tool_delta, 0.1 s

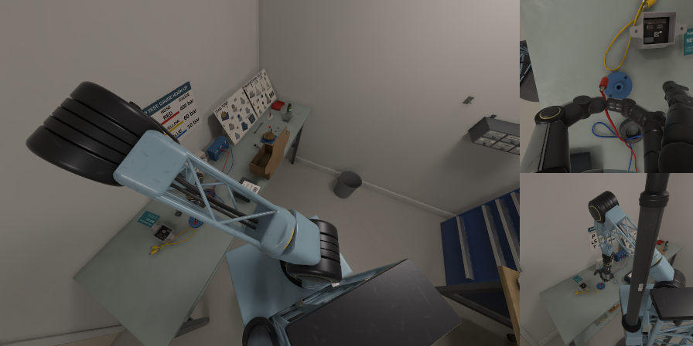R -332 857 367, -17 98 -12, -83 -7 55, 0, tips 0 -13 158, 30 102 173, 0 8 161, -30 102 173. Base. Camera 988, 0 80 60, 100 0 0

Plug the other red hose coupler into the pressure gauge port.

R484470507495501524500t500504498i500497501m500492495r500497502 B500500500
